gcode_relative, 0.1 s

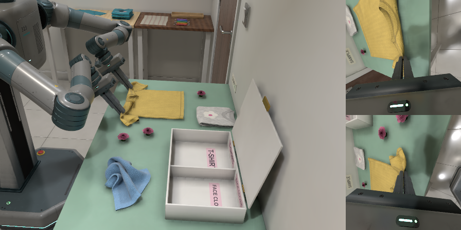R 513 -113 25, 59 0 -81, -81 0 -59, 4. L 511 120 24, 59 0 -81, -81 0 -59, 4. Base. Camera 762 -1222 723, -2 84 -54, 100 4 4

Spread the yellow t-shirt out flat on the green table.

T1 G91 G1 X0.8 Y0.1 Z-1.1 A0.0 B0.0 C0.0 S5.0
T2 G91 G1 X0.0 Y0.0 Z0.0 A0.0 B0.0 C0.0 S6.0
